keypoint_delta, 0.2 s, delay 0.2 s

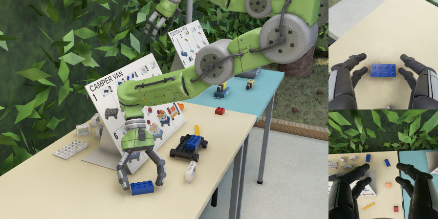R -35 298 1436, -44 87 23, 46 0 89, 60, tips 18 -38 146, 18 38 146, -18 38 146, -18 -38 147. L -57 595 841, 14 81 -57, -97 0 -24, 77, tips 18 46 146, 18 -47 147, -18 -47 147, -18 47 147. Base. Camera 629, 0 40 92, 100 0 0

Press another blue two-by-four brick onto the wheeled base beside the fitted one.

R500500500499500496503500504t500500500i500500500m500500500r500500500 L501503500504501502495501500t500497500i500502500m500502500r500498500 B500500500
